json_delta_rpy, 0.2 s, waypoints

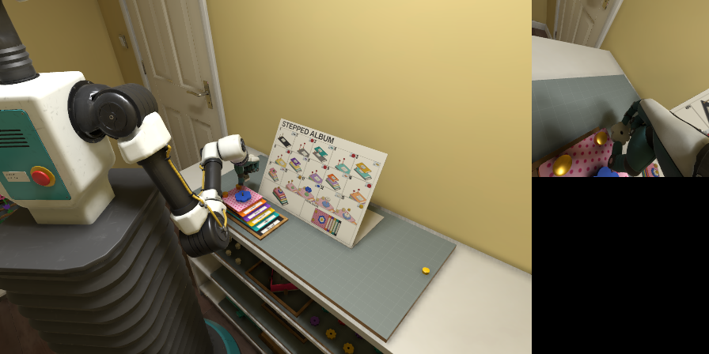R 391 -314 898, 1 0 -100, 99 -13 1, 19, tips 17 24 106, 17 70 108, 6 45 63, -10 42 56, -22 42 51. Base. Camera -567 -550 1558, 82 14 -56, 11 -99 -8

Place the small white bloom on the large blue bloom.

{"arm": {"position": {"x": -49.0, "y": -3.0, "z": 8.3}, "rotation": {"roll": 0.0, "pitch": 0.5, "yaw": -1.8}, "grip": 0.04, "thumb": {"thumb_x": 0.3, "thumb_y": 2.5, "thumb_z": -1.3}, "index": {"index_x": 0.6, "index_y": -5.9, "index_z": -1.9}, "middle": {"middle_x": 0.0, "middle_y": -0.8, "middle_z": 0.4}, "ring": {"ring_x": -0.2, "ring_y": 0.3, "ring_z": 0.0}, "little": {"little_x": 0.7, "little_y": -0.9, "little_z": 0.4}}, "base": {"forward": 0.5, "left": -0.2, "turn_left": 0.1}}
